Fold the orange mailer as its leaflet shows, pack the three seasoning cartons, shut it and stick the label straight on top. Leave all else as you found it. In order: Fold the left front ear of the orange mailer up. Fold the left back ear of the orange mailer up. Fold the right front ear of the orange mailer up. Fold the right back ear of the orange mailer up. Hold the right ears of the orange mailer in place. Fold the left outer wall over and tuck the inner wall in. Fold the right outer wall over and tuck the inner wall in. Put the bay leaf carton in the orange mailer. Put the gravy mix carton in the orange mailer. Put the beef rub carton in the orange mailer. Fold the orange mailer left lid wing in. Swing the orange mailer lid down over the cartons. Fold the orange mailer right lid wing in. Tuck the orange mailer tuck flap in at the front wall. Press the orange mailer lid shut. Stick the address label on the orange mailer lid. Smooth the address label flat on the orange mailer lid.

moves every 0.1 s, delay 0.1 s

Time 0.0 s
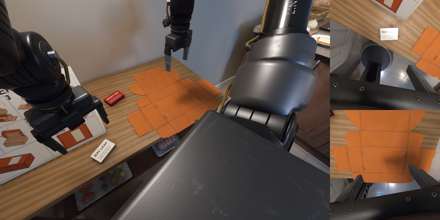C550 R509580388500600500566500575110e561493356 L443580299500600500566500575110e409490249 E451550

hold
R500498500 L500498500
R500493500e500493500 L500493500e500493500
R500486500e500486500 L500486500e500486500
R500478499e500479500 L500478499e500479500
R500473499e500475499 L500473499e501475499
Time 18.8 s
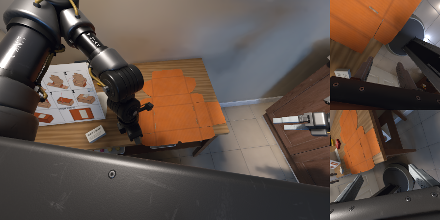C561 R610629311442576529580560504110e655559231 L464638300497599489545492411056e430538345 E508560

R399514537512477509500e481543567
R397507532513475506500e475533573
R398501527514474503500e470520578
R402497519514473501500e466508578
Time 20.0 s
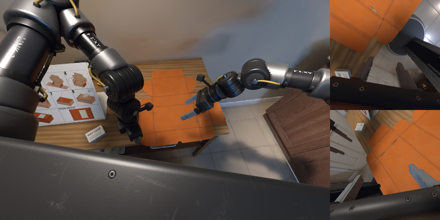C561 R516634329432573491525534591110e616564307 L464638299497599489545492411056e431537345 E508560

R489505500513482487500e457458528
R496505502512484487500e461460521
R500505504511485487500e464465516
R504504505510488489500e468468511
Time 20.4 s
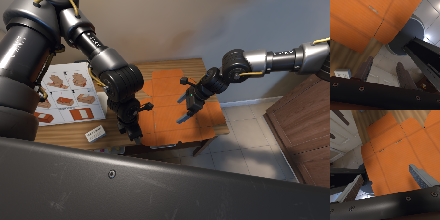C561 R511637329451586490503513599110e597545320 L464638299497599489545492411056e431537345 E508560

R505503506509490490500e472471508
R506501506507492492500e475475506
R506501505505493493500e481482504
R504500504504495495500e488486502
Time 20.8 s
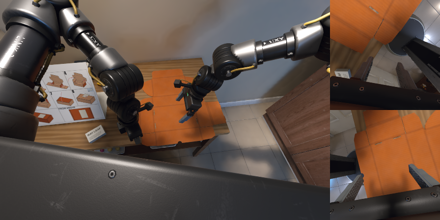C561 R513638331462592494492503600110e589537322 L464638300497599489545492411056e431537345 E508560

R502501502e493494501
R501500501
hold
hold
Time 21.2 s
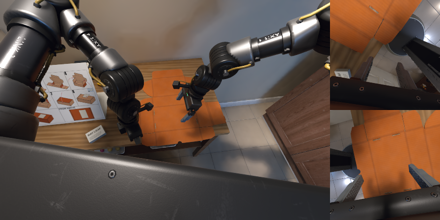C561 R514638332466594496488500599110e585534322 L464638299497599489545492411056e431538345 E508560

hold
R496522504500500500487 L500511499
R492545509500500500475e492545507 L500523497
R490562511e487561506 L500531496
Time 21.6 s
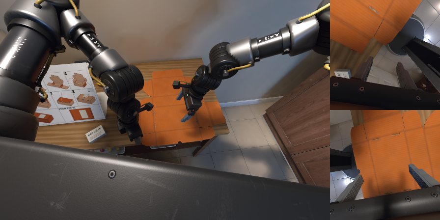C561 R514640333466594496488500599110e585536323 L464639300497599489545492411056e431539345 E508560

R491560512500501500500e486555503 L500531497
R495548507 L500531497
R498529503e494528499 L500529496
R499517500e500519498 L500530496
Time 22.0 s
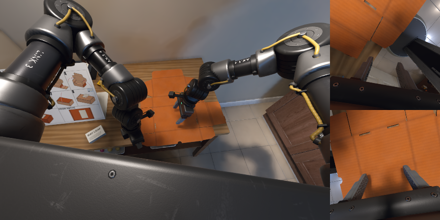C561 R510661336466594495488501599085e580556324 L464651298497599489545492411056e432551345 E508560

R500511500501500500500e503517497 L501528496501501500500e498533497
R500512500 L500519498
R500514500
R500515500 L500502501
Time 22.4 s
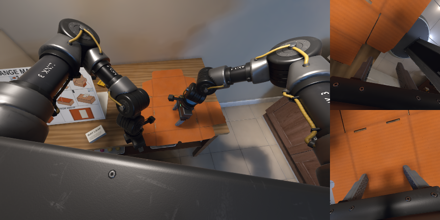C561 R510666337466594496488500599085e580562324 L464661297497599490544492411056e431563345 E508560

hold
hold
hold
hold
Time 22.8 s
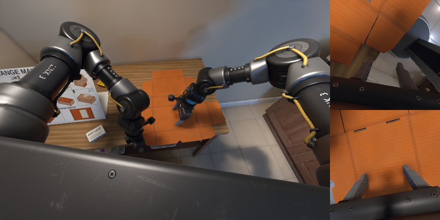C561 R510666338466594496488500599085e580563325 L464662297497599490544493411056e431564345 E508560

hold
hold
R500515500 L500500504
hold
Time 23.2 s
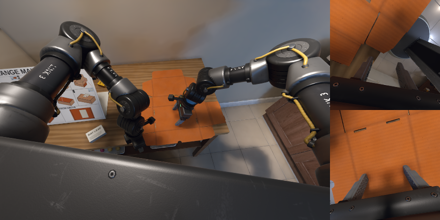C561 R510666338466594496488500599085e580563325 L464662297497599490544493411056e431564345 E508560

hold
hold
L501511503e494514498
L503520504e490528494
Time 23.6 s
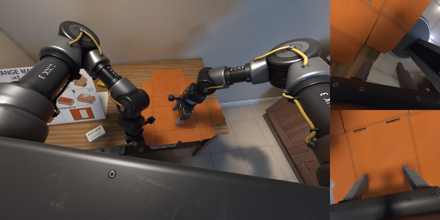C561 R510666338466594496488500599085e580563325 L465662298497599490544493411056e431563345 E508560

L503520503
L502511503
L504504502
L507503503
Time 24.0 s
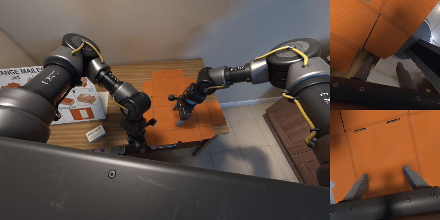C561 R510666338466594496488500599085e580563325 L465667298497600491545493411056e429571344 E508560

L510502503
L512501504
L509498503
L506494503
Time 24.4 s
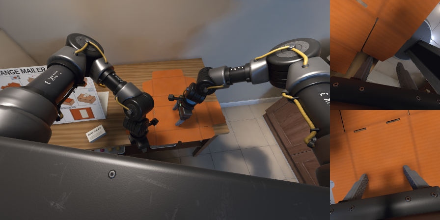C561 R510666338466594496488500599085e580562325 L467667298496599491545493411057e432571344 E508560

L507488503
L508484503
L510482503
L512482504
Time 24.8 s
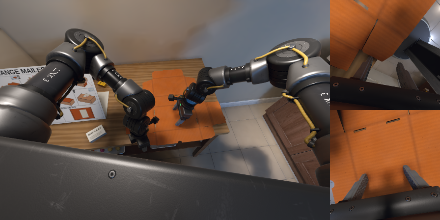C561 R511666338466594496488500599085e581562325 L468662298496599490545493411057e433568345 E508560

L515483504
L514486504
L502496502
L489507501
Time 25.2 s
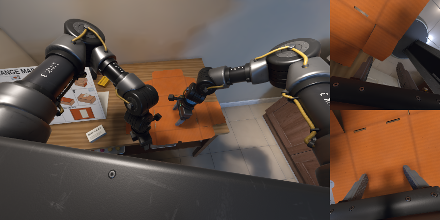C561 R511666338466594496488500599085e580563325 L471656299496599490545494411057e436562346 E508560

L480525500
L482535500e476530494
L490530501e487524494
L499515502e496512497
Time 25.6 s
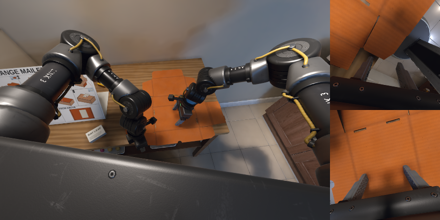C561 R511666338466594496488500599085e581562325 L465666298497599490545492411056e428571344 E508560

L508502503e506501500
L512497503e511497501
L513489504e513489503
L511481504e513482504
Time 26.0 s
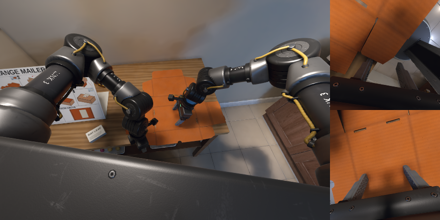C561 R510666338466594496488500599085e580563325 L467666298497599490544493411056e430571344 E508560

L516476504e516477505
L522475505e521476504
L529479506e524479503
L535485506e527485501
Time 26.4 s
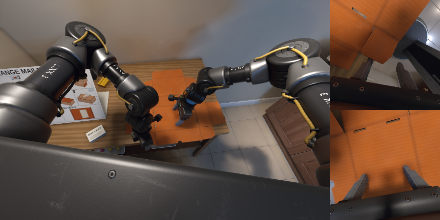C561 R510666338466594496488500599085e580562325 L475656299497599490545493411056e438561346 E508560

L537492506500500495500e519494499
L538499506500500490500e507501499
L536508506501500486500e494514499
L535516507502500484500e489524497
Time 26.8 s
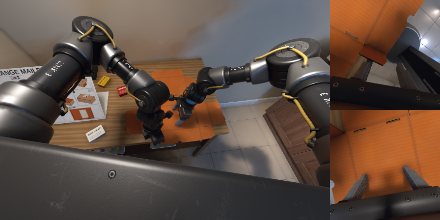C561 R510666338466594496488500599085e580563325 L489655301507599491544489411056e443561345 E508560

L529525506502500485500
L523529505501500486500
L513522504500501491500
L505511503
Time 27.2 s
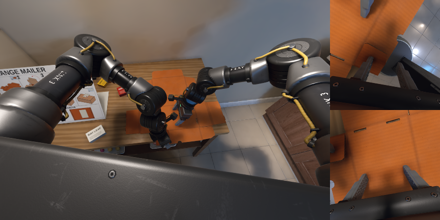C561 R510666338466594496488500599085e580562325 L497663302523597493542484411056e438571344 E508560

hold
hold
L501487519500500502503
L499475538499500504504
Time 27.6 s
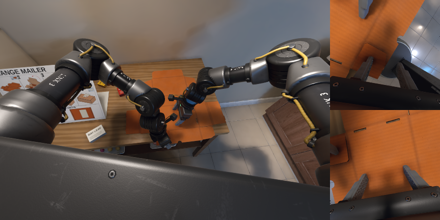C561 R510666338466594496488500599085e580563325 L498664302524597493541483410056e436574343 E508560

L494476556499500506500
L487490560498500507500e486473505
L482500563499500507500e487480503
L478503562499500507505e488484502
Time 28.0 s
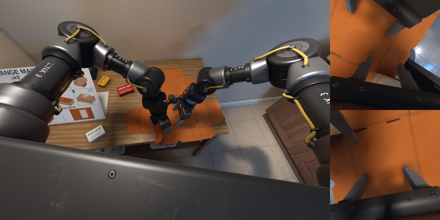C561 R510666338466594496489500599085e580562325 L495657321516598492542486411060e432563346 E508560

L470502556499500507500e484487501
L460502550499500507500e482487501
L451501542500500507500
L446502535500500507504
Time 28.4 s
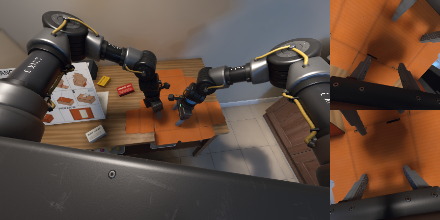C561 R510666338466594496489500599085e580562325 L480657343506599491543489411065e424555346 E508560

L443507525499500507500
L446515517499500507500
L463524508499500505500e488508497
L481528504e500514499
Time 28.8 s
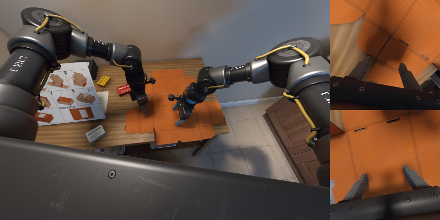C561 R510666338466594496489500599085e580562325 L463660349499600490544492411069e416555345 E508560

L496522502e503513499
R500515500 L501514501
L505505503
L507503503
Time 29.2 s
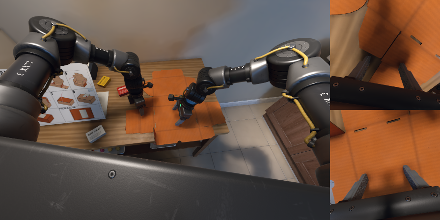C561 R510666338466594496489500599085e580563325 L460667350497599490545493411069e416560345 E508560

L510503503
L510502503499500500500
L508498503
L506494502
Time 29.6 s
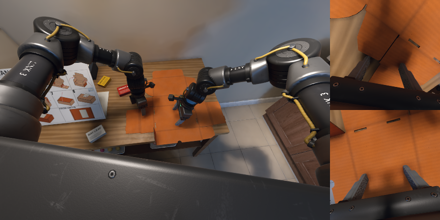C561 R510666338466594496489500599085e580562325 L462667350496599490545493411070e418560345 E508560

L507488503
L508485503
L511483503
L513483503
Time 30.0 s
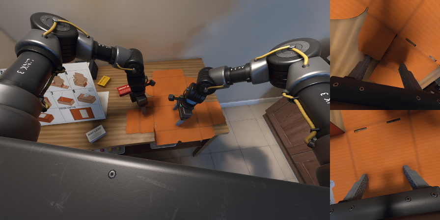C561 R511666338466594496489500599085e581562325 L463662350496599490546493411070e419558345 E508560

L515484504
L514487504
L503495502
L489507501e487499498
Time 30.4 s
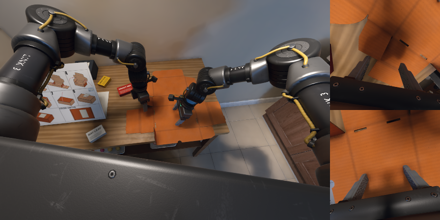C561 R511666338466594496489500599085e580563325 L466656351496599490546493411069e420554346 E508560

L480525500
L482536500
L492532500
R500515500 L499517502
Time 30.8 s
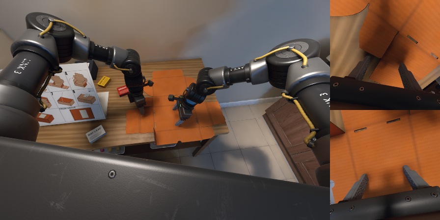C561 R511667338466594496488500599085e581563325 L460666349497599490545492411069e416560344 E508560

L507503503
L511497503
L513489504
L512481504
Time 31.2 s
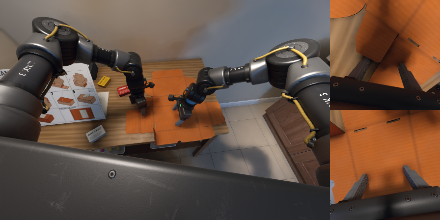C561 R510667338466594496489500599085e580563325 L462666350497599490545492411069e417560345 E508560

L517476504
L523476505
L530480506
L536486507500501498500e526489503
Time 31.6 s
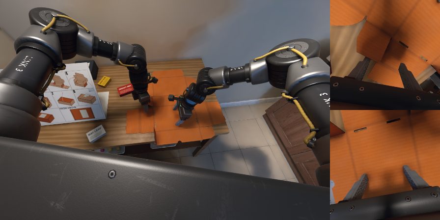C561 R511667338466594496489500599085e580563325 L468657351496599490546493411069e420555346 E508560

L538494506500501495500
L538500506500501491500
L537508506501501486500
L534516507501500484500
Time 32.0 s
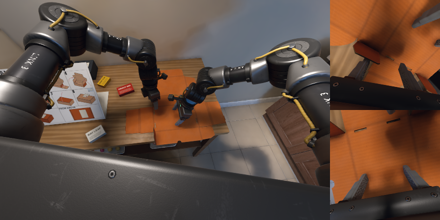C561 R510666338466594496489500599085e580562325 L481654352504600491544490411069e428553346 E508560

L529525506501500484500
L523529505501500486500
L513523504501500491500
hold
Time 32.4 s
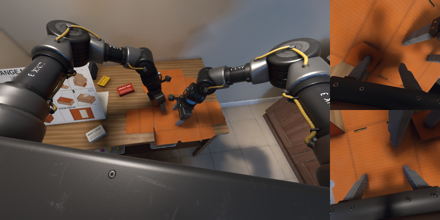C561 R510666338466594496489500599085e580562325 L492664353523597493541483410069e425564345 E508560

hold
hold
hold
R505496499499503496495 L503487500504506497506
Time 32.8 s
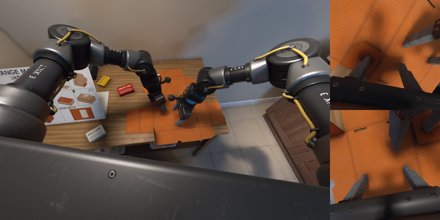C561 R510666338466594496489500599085e580562325 L492664354524597493542484411069e425565345 E508560

R512480496498506492491 L506475496508512495511e489480502
R527475488498508490500 L514477480510516494500e495483502
R541481478498509489492 L524493462510516495508e508498501
R552490471498509489500 L538509456510516495500e524513500
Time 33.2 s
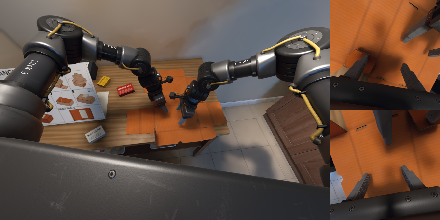C561 R517660334475597496496503600071e582556324 L496657348529596499527490404085e423559344 E508560

R554494471497508490495 L545518466509515496500
R553498473497508490500e531497490 L533521483506510497500
R552501473497508490496e530501489 L514520494
R551503471497508489500 L501515500
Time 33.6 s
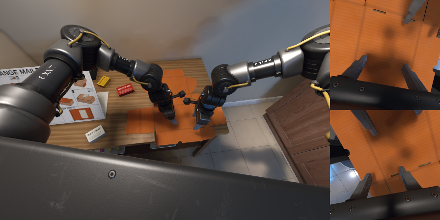C561 R536658323487599495508506600062e592551321 L509663337534594503511500401085e432565344 E508560

R550506469497508489495e525504489 L498511500
R549509469497508489500e525510488 L499511500
R547513471497508490500e527520485 L501514500
R533519480498505493500e517525488 L500515500
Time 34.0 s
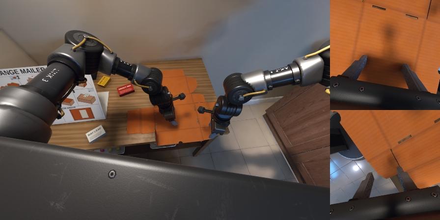C561 R556660312501600492520507598057e603553317 L509666338534594504510500401085e433569344 E508560

R516523490499503496500
R503519499
R498511502
R495505502
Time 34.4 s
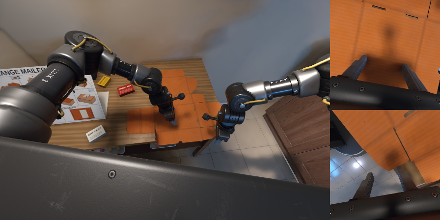C561 R562667308506599492524507597056e608562314 L509666338535594504510500401085e433569344 E508560

R493505502
R490504501
R489503501
R489500501
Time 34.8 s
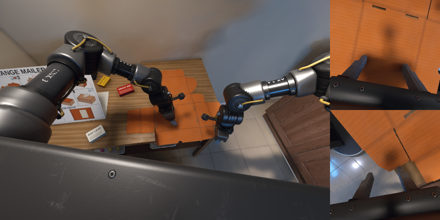C561 R560666308507599493525505597057e605562316 L509666339534594504511500401085e432569344 E508560

R492496501
R495490502
R497485502
R496483501
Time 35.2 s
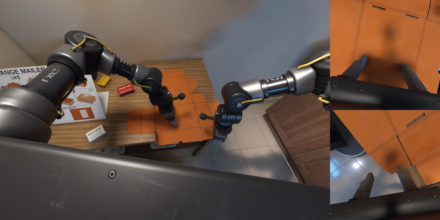C561 R558664308506600492524506597057e605561316 L509666338535594504510500401085e433569344 E508560

R493483501
R491484501
R492487501
R505495502
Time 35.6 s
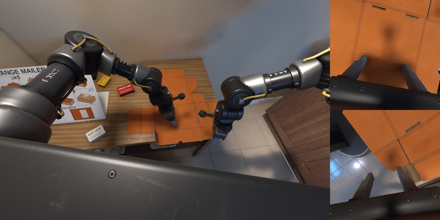C561 R556657308505600492524507597057e603556318 L509666338535594504510500401085e433569344 E508560

R518506504
R523524504
R519536504e511523491
R509532503e502520496
